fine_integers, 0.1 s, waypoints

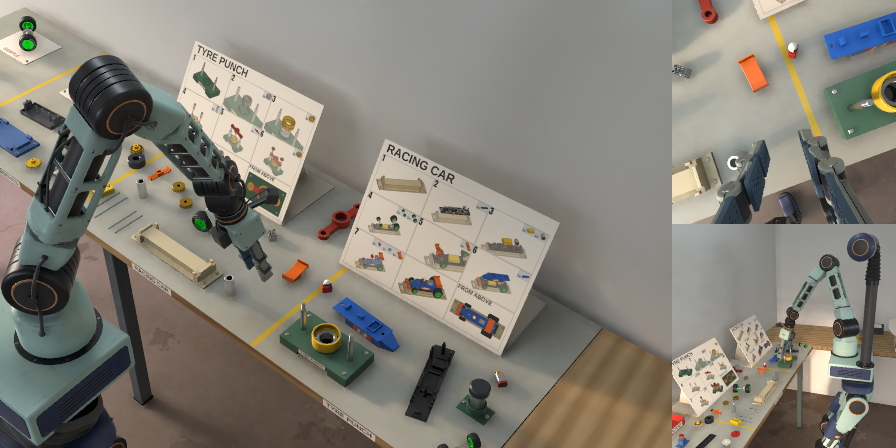R 426 -106 143, 28 -5 -96, -17 -99 0, 36. Base. Camera -517 -988 1414, 60 44 -67, 60 -80 2
42593,-10629,14333,30727,-2638,4451,3591,0,0,0

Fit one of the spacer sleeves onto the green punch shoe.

42164,-6378,12233,31140,-240,4535,3591,-8,48,0
